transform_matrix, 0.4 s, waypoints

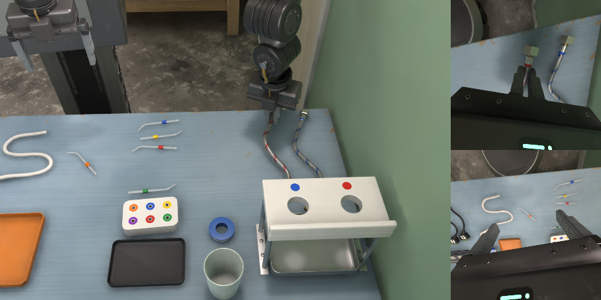R 312 57 229, 0 0 -100, 0 100 0, 110. L 368 495 43, -9 8 -99, 54 84 2, 9. Camera 1006 260 741, -62 12 -77, 18 98 0
right matrix: -1.000 0.001 0.000 0.312 0.001 1.000 -0.001 0.057 0.000 -0.001 -1.000 0.229; gripper: 0.110
left matrix: -0.835 0.543 -0.089 0.368 0.537 0.840 0.078 0.495 0.117 0.017 -0.993 0.043; gripper: 0.009

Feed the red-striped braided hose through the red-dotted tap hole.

right matrix: -1.000 0.002 0.000 0.312 0.002 1.000 -0.001 0.057 0.000 -0.001 -1.000 0.229
left matrix: -0.773 0.634 0.040 0.391 0.634 0.768 0.087 0.499 0.025 0.092 -0.995 0.103; gripper: 0.000
